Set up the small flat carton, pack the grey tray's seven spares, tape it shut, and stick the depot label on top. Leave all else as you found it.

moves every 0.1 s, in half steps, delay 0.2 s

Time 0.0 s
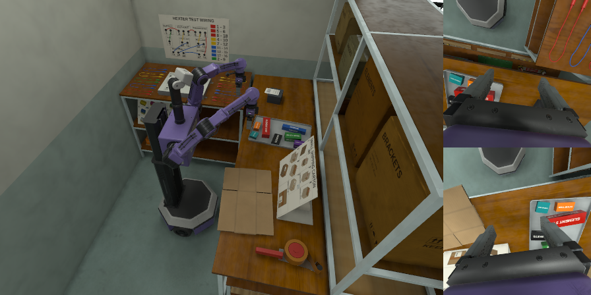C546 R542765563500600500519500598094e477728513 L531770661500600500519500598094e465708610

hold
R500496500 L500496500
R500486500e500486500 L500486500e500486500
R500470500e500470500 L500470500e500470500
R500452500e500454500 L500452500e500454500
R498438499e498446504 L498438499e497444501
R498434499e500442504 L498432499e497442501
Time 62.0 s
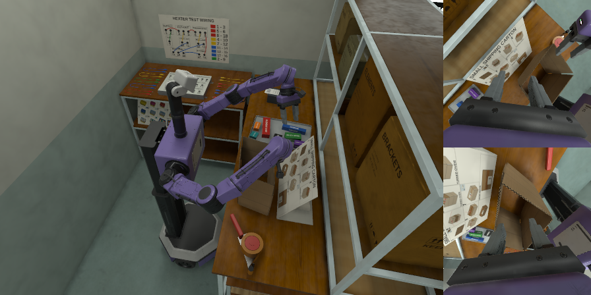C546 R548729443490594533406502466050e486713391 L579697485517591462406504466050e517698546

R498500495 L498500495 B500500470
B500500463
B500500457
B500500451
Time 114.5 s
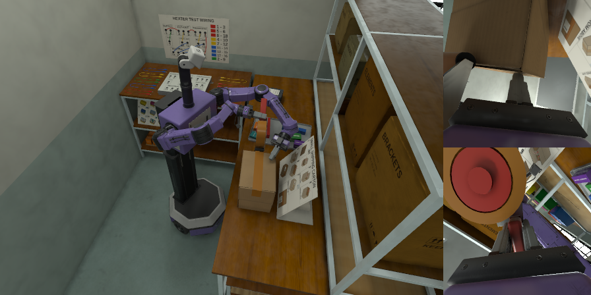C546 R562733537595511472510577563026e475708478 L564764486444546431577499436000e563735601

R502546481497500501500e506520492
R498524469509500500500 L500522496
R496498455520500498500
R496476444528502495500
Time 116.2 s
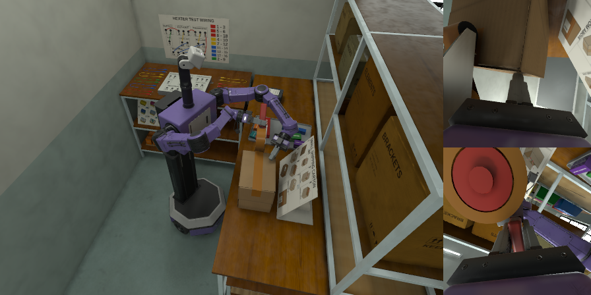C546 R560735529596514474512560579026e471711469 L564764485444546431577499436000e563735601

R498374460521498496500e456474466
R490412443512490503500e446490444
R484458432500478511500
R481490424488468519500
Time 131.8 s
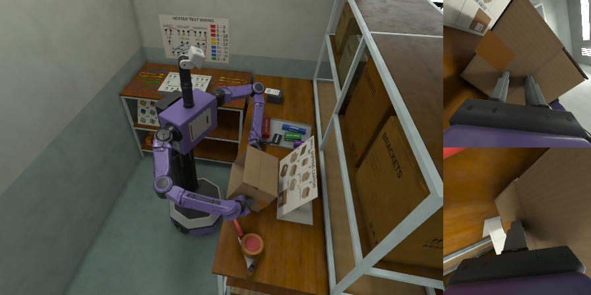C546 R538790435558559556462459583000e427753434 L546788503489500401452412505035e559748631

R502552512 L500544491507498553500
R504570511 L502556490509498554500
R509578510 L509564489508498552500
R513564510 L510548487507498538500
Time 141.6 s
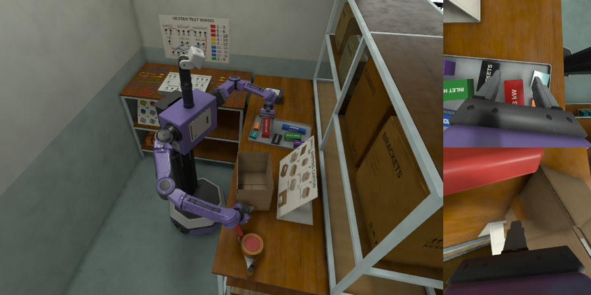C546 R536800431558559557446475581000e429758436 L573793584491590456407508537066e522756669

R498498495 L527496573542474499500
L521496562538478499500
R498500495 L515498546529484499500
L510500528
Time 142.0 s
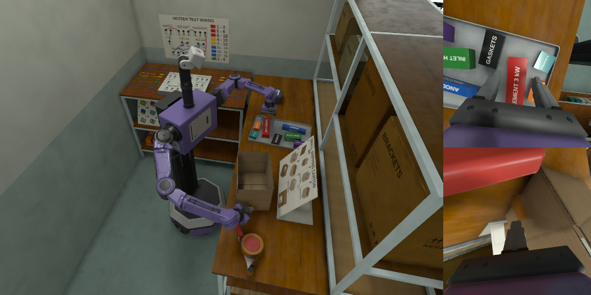C546 R536799430558559557446475581000e430758436 L578793596497597477403503524066e523753669

hold
L502500505504498500500
hold
hold
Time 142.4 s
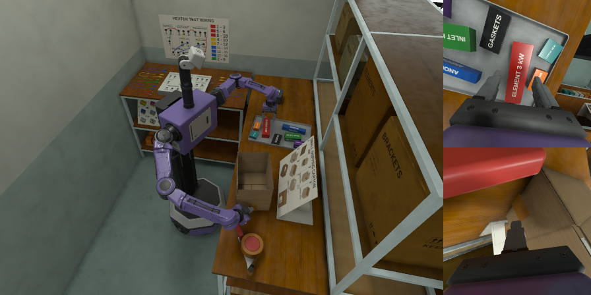C546 R536799429558559557446475581000e430758436 L580793602498599489402500517066e525751669

hold
L497524501
L495548502
L494570504
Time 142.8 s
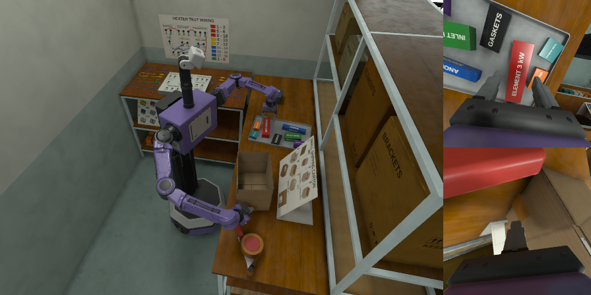C546 R536799429558559557446475581000e430758436 L580793602498599490401500517066e525751669

L494576504500498500500
L497572503
L497564503
L497556501
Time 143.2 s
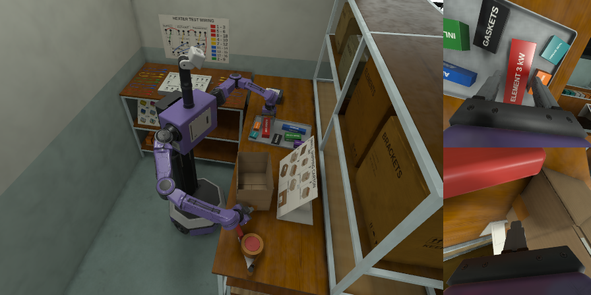C546 R536799429558559557446475581000e430758436 L580801602498600490401500517066e524752669

L499548502
L500532500
L500518500
hold
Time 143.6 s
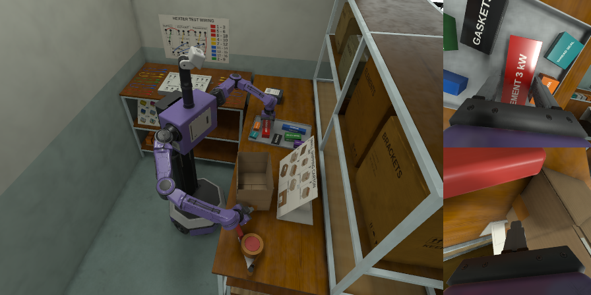C546 R536799429558559557446475581000e430758436 L579811602498600490401500516066e523753669

hold
hold
L500500500500500500482
hold
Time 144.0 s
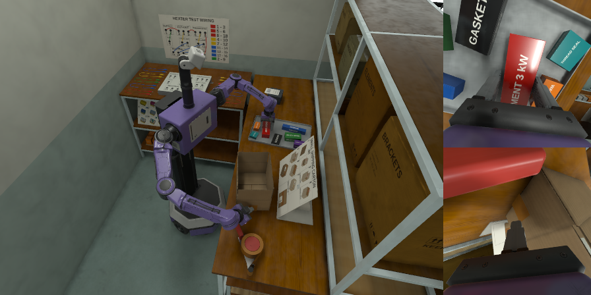C546 R536799429558559557446475581000e430758436 L579813602498600490401500516066e523753669

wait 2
L500498500
L500488500500500500493
L500472500500500500504
L498444499
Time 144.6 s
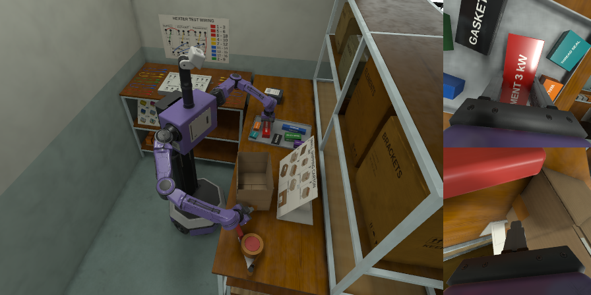C546 R536800429558559557446475581000e430758436 L579813602498599490401500516055e523753669

L498422499500502500500
L497422497497510501500
L498436495496522500500
L497452492491534500500
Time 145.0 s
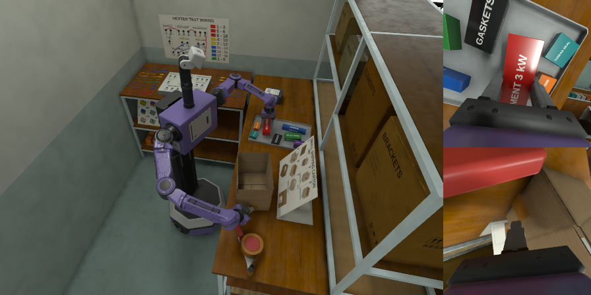C546 R536799429558559557446475581000e430758436 L579806602498599490401500516055e523753669

L496462489488544502500
L492466483487548501500
L490466478487550501500
L488466473487550499500
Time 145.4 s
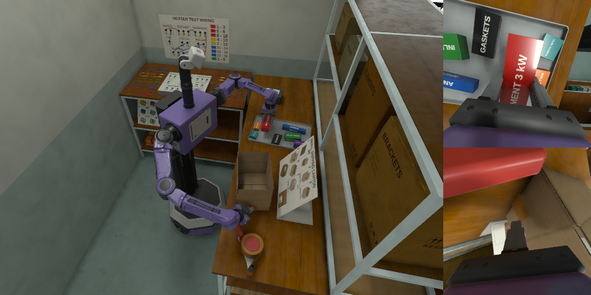C546 R536800429558559557446475581000e430758436 L579798601495599486406501534055e523752669

L487466470488550497500
L486466468488548497500
L484464462488548497500
L481462459488548497500
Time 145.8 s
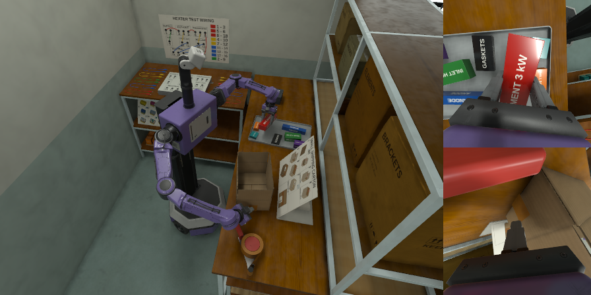C546 R536800429558559557446475581000e430758436 L577793597492598481418504557055e525752669

L481460454488548497500
L480458450487550494500
L480456446487548494500
L477456442488548493500
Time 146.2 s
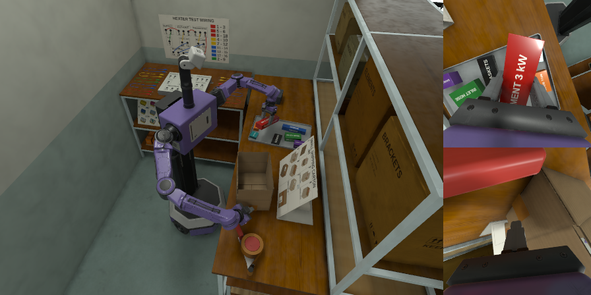C546 R536800429558559557446475581000e430758436 L574788591488597477436510576055e528751667

L476454439488548493500
L476450435488548493500
L475448432488550493500
L475448428489548491500
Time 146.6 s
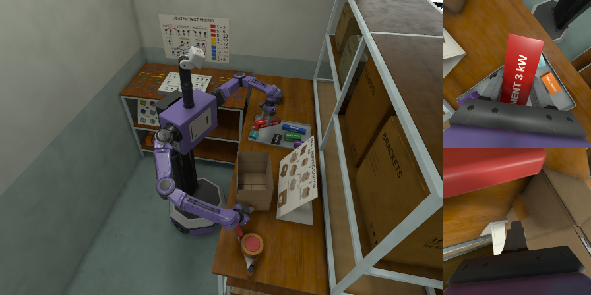C546 R536800429558559557446475581000e430758436 L571781582485595474458517589055e533748664

L474446425489548491500
L473446421490548489500
L473446423490546489500
L479460443492534492500
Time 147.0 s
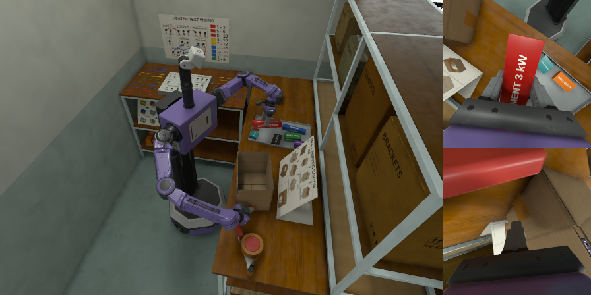C546 R536800429558559557446475581000e430758436 L567773571482595473484524596055e540742659

L486474466
hold
L499494497498502499500
R499498502
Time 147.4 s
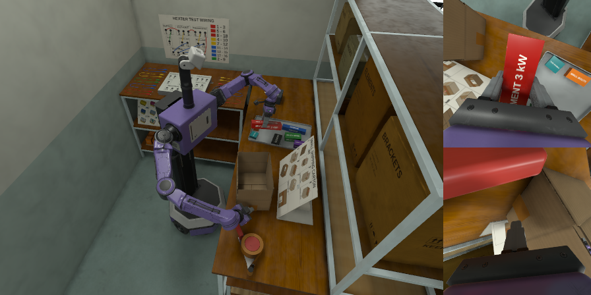C546 R536800429558559557446475581000e430758436 L564768562481594473502528596055e545736653

hold
L497496497499502497500
L490482474498514495500
L481464448495528491500
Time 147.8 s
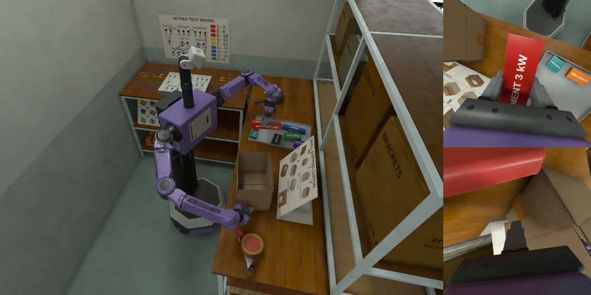C546 R536799429558559557446475581000e430758436 L564767562481594473503528596055e545736653

L474450423494540489500
L471446411493546486500
L471446407493548486500
L469446406494548484500
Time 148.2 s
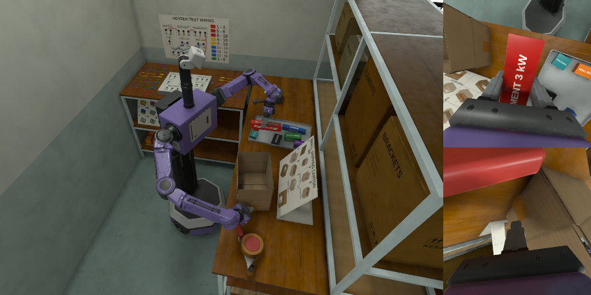C546 R536799429558559557446475581000e430758436 L562763554481595474517530594055e548732648

L469448406496548485500
L469450406496548483500
L468454403498548484500
L469458401498548484500
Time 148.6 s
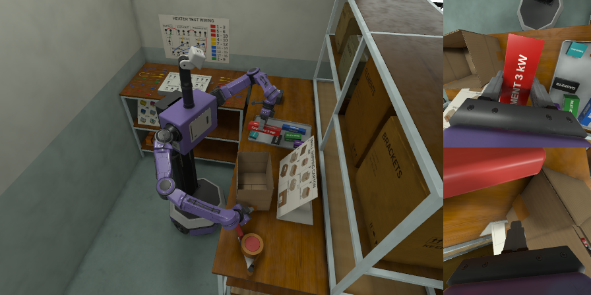C546 R536799429558559557446475581000e429758436 L557755540482595476543529585055e554723635

L470464404500548485500
L469468406500548485500
L470474408501548483500e501474392
L471480411503548484500
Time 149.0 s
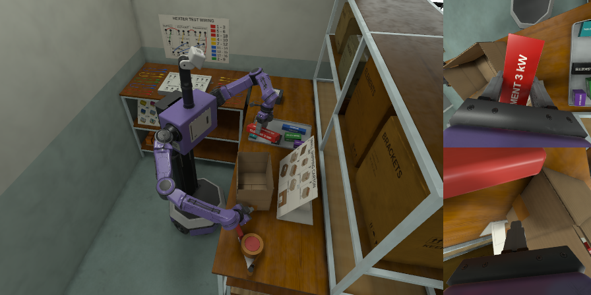C546 R536800429558559557446475581000e429758436 L553749525484597481566525571055e556714619

L472488414505548485500
L473496416506548485500
L471504420509548484500
L473510423509548484500
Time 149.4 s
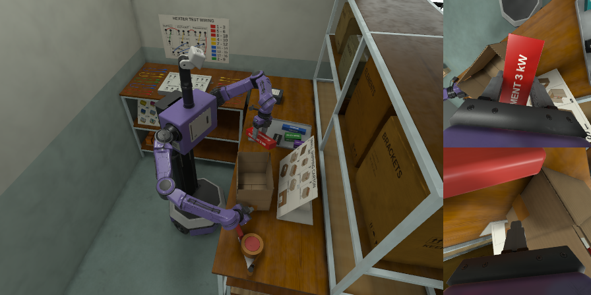C546 R536799429558559557446475581000e430758436 L549746511488598487584517552055e556710602

L473518427511548485500e474506399
L474524430512548488500e473516401
L476530435514548489500
L478532436513546490500
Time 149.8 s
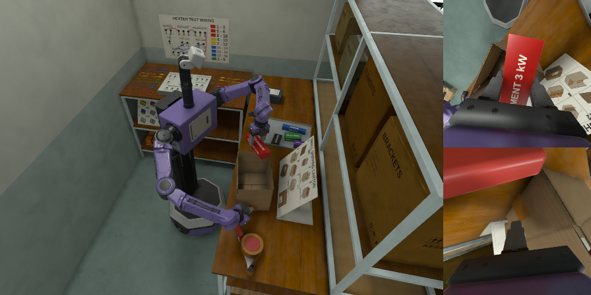C546 R536800429558559557446475581000e430758436 L544748499493600495595508529055e552709586

L477536438515548491500
L475538437515546491500
L467540425514540493500
L464538412511530496500e425540391
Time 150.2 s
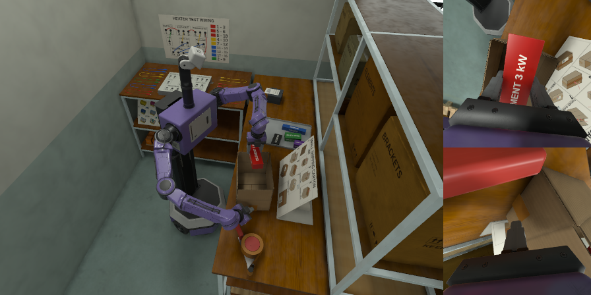C546 R536800429558559557446475581000e430758436 L541753489497600505600502504055e547712571

L466526413
L471512426
L483502453499502497500
hold
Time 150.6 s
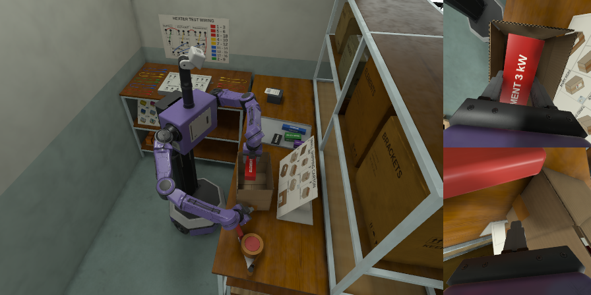C546 R536800429558559557446475581000e430758436 L535759476500599511599501488055e537717554

hold
L502496501
hold
hold
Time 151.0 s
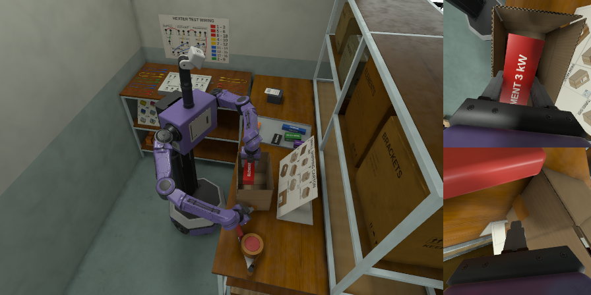C546 R536799429558559557446475581000e430758436 L534759471501599511599500487055e530719548

L492516508500494500500
L487540514500488500500
L487576514500488500500e539526521
L492604509e538544512
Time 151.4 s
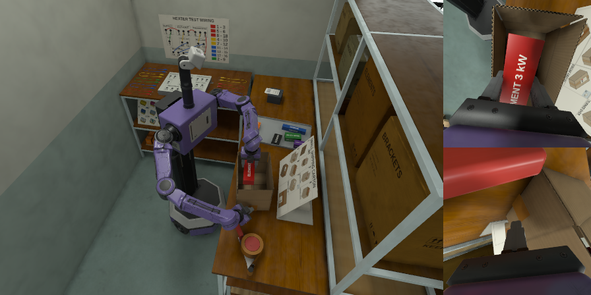C546 R536800429558559557446475581000e430758436 L533760472501599511599500489055e530719548

L498622506e536560507
L499632502
L497634501
L497634501
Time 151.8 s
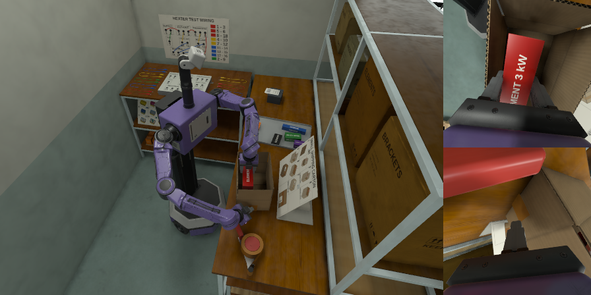C546 R536799429558559557446475581000e430758436 L532776473501599511600500493055e536724551

L499630502e512570497
L499624502
L499604502
L500582500
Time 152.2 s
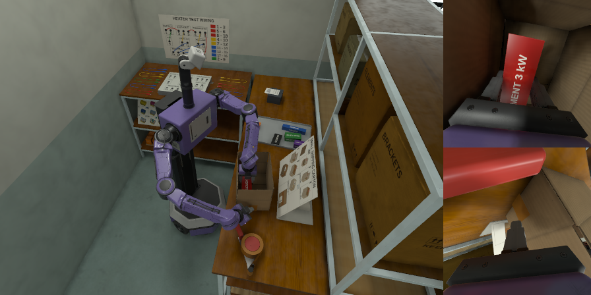C546 R536799429558559557446475581000e430758436 L532797473501599511600500493055e539734550

L500556500
L499536502
L499520502
hold
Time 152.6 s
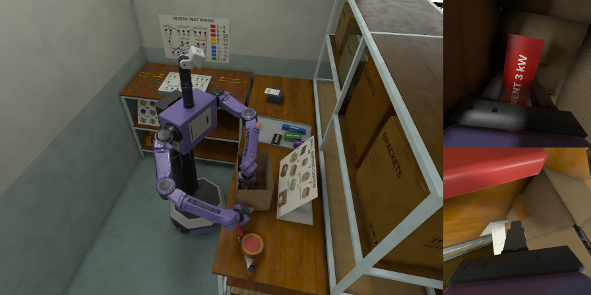C546 R536800429558559557446475581000e430758436 L532810473501599511600500493055e539742550

hold
hold
L500500500500500500510
L500500500500500500508
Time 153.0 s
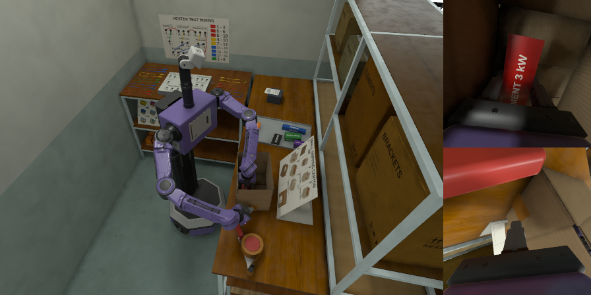C546 R536799429558559557446475581000e430758436 L532812473501599511600500493055e539743550

hold
hold
L500498500
L500482500
L500458500
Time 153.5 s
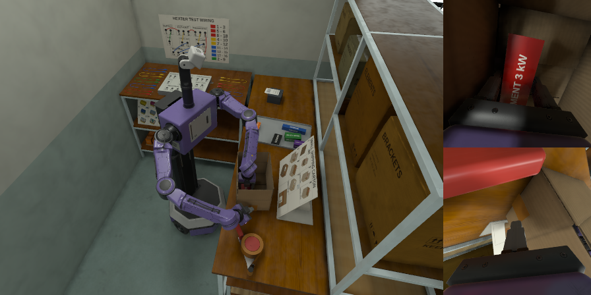C546 R536799429558559557446475581000e430758436 L532812473501599511600500493063e539743550

L499422502e505464504
L499392502e503448508
L499372502e498440504
L500362500e491432505
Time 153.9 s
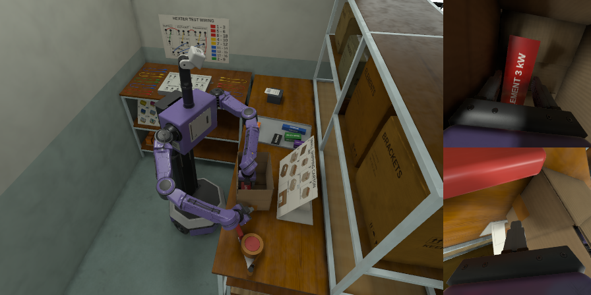C546 R536800429558559557446475581000e430758436 L532806473501599510600500493063e539740550

L500360500e484430502
L500360500e478432499
L498360499e472434499
L499364502500498500500e470438498
